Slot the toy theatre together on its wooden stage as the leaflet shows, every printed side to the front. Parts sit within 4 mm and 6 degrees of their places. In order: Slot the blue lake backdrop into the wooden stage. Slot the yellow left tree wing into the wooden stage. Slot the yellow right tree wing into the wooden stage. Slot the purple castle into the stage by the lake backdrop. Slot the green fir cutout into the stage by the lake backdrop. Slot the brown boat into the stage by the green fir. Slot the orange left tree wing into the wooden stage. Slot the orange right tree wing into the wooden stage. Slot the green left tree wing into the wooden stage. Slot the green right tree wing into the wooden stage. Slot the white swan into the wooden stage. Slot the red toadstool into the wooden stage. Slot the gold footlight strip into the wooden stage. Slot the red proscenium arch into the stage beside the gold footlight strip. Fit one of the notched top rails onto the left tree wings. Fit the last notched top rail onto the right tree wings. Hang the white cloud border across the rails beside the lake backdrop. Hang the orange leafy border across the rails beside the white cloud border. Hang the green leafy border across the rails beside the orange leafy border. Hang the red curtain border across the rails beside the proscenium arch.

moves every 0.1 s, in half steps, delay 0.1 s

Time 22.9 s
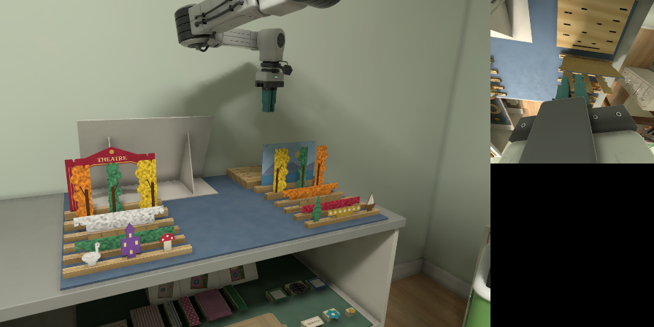C515 R518535553500600500566500575012e461474491

R580518503501432498500
R572516501500438500500
R552512501500454500500
R532508501500472500500
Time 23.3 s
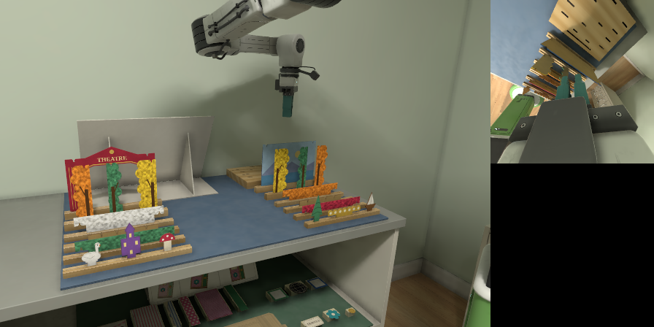C515 R535539553500600500522500597012e473479499

R515504500502486501500
R509504500502494501500
R504502500
hold
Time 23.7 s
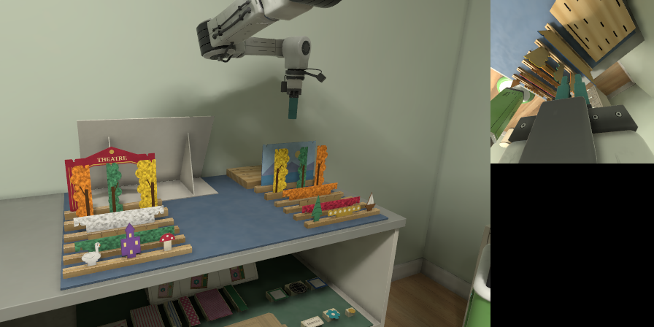C515 R537540553499600500516500599012e474480500

hold
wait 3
R500512500500488500500
R500528500500472500500e503514497
R500546500500458500500e505526494
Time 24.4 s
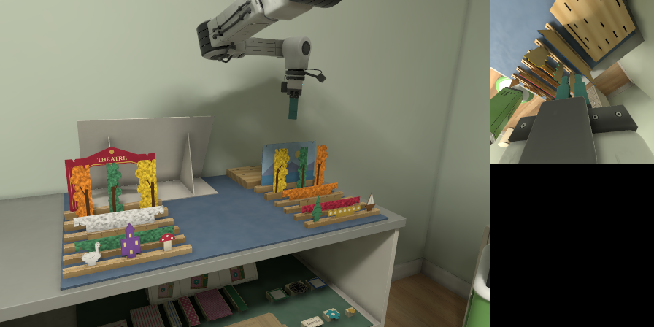C515 R537541554500600500513500599012e475481500

R499556502500448500500e509538491
R502564501501442498500e511542490
R502562501501444498500
R500556500500460500500
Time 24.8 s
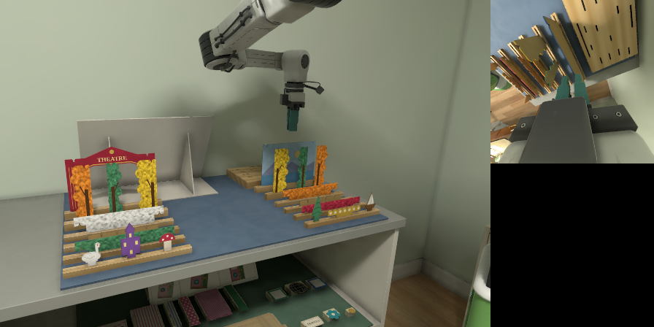C515 R537552554500600500477500597012e476488498

R500552500500476500500
R500548500
R500542500500496500500
R500526500
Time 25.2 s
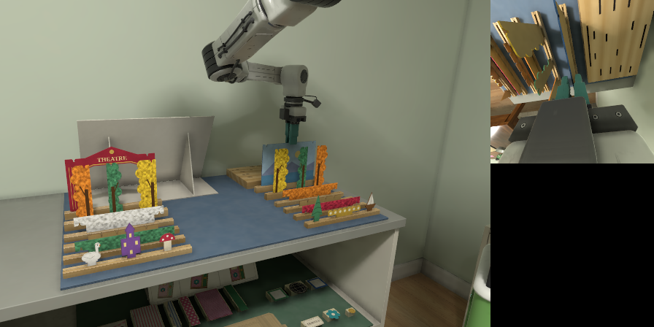C515 R537564554500600500457500590012e479495496

hold
hold
R501498498
hold
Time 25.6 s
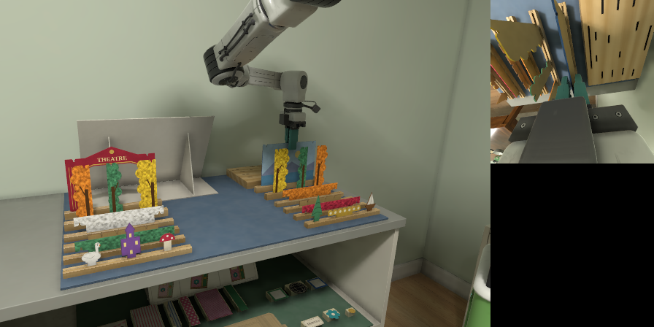C515 R537567554500600500456500590012e480497496

R500500500500500500488
R500500500
hold
hold
hold
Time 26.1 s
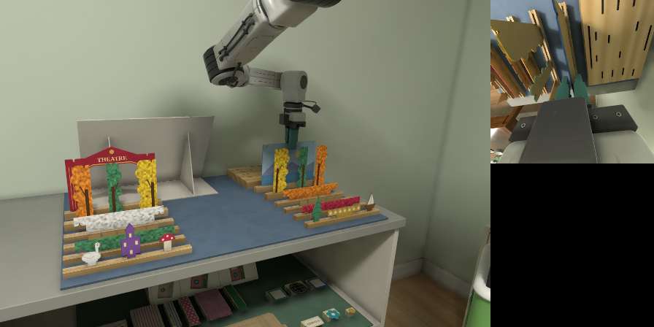C515 R537567554500600500456500590008e480497496

hold
hold
hold
R500476500500500500500e493484506
R500448500e487470510
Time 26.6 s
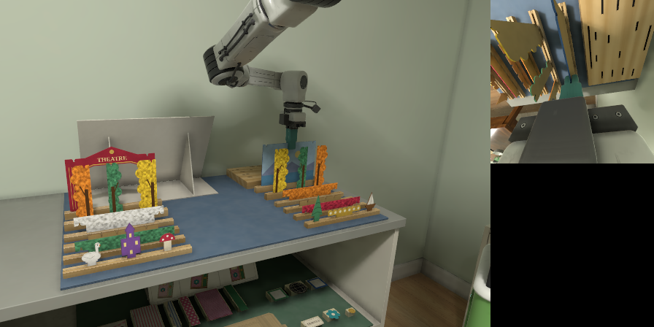C515 R537567554500600500456500590001e480497496

R500414500e482458512
R500388500500504500500e481448513
R499372502500516500500e482436516
R497372503500530500500e486430518
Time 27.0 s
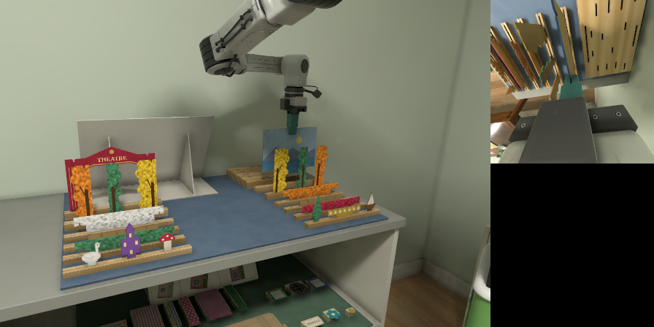C515 R537551554500600500457500590001e476488498

R493388506500550500500e491436516
R492410508499566502500e494442513
R491436509497574501500e496454509
R491458509498574499500e499464508
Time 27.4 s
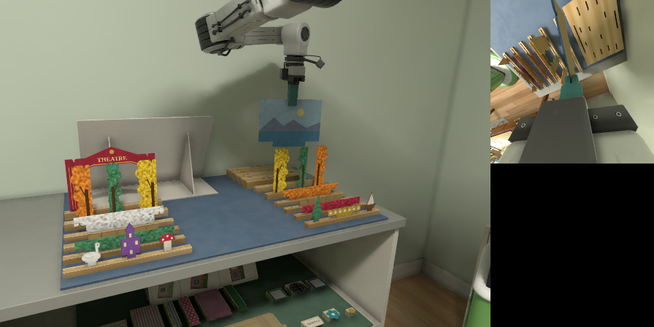C515 R536526555500600501497499600001e474473502

R491476509500574500500e497476503
R491484509500576500500e497484501
R491490509500576500500e499486502
R491494509500574500500e499486502
